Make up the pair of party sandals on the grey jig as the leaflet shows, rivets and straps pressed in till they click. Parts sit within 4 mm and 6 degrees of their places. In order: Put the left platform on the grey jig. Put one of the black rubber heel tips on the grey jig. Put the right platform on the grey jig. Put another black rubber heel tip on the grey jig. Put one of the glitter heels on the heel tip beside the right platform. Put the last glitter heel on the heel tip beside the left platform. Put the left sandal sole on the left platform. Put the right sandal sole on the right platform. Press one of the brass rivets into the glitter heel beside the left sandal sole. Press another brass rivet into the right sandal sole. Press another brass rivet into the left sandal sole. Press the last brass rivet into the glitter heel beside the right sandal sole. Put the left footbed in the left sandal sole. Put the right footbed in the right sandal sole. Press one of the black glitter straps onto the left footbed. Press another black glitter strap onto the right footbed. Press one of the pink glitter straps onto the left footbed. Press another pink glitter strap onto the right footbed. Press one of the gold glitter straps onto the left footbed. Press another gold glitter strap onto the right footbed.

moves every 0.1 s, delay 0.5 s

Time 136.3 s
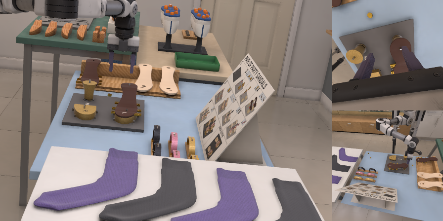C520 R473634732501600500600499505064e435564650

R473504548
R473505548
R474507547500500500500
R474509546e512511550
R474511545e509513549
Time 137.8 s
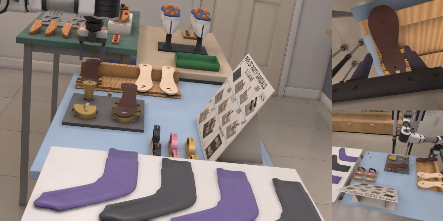C520 R439645796500600500600500504073e459571709

R501521499
R500517499500500500465
R500511500
R500506501
hold
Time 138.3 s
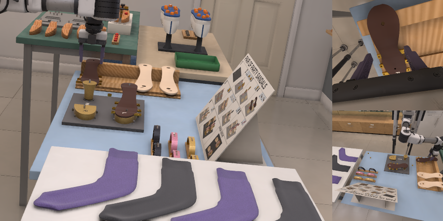C520 R439648796500600500600500504073e459573709

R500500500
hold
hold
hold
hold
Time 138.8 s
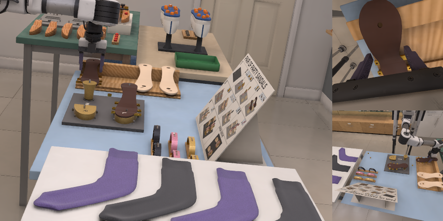C520 R439656795500600500600500504066e459577709

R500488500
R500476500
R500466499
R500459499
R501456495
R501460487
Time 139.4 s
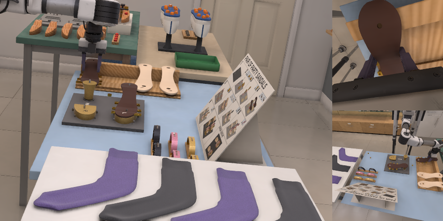C520 R439656795500600500600500504051e459577709

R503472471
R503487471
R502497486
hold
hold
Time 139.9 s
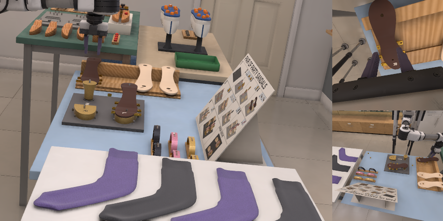C520 R440635794500600500600500504038e459567707

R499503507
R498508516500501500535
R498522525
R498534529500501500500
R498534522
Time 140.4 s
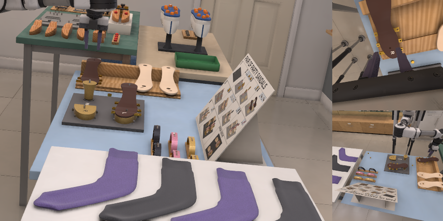C520 R440630786500600500600500504038e457562697

R499525513
R499513505
hold
R500501500
hold
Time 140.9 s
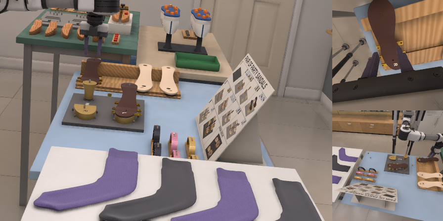C520 R440641796500600500600500503047e459567707

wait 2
R500509500
R500518500
R500521500
R501519500500501500465
R500514501
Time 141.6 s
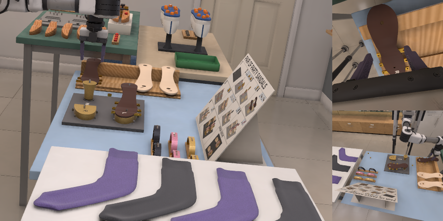C520 R439646798500600500600500503073e459571711

R500508500
R500504500
R500501500
hold
hold
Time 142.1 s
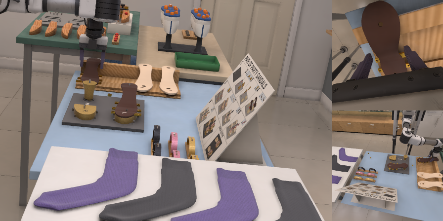C520 R440654798500600500600500502073e459575712

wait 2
R500488500
R500476500
R500465499
R500458499
R501456494
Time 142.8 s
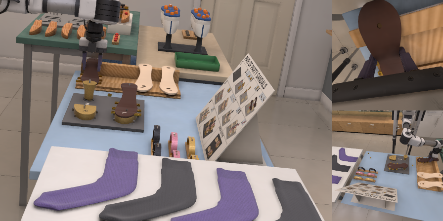C520 R439656798500600500600500502051e459576712

R501459486
R503471469e497487466
R506484452500499500500
R507493445
R506497443
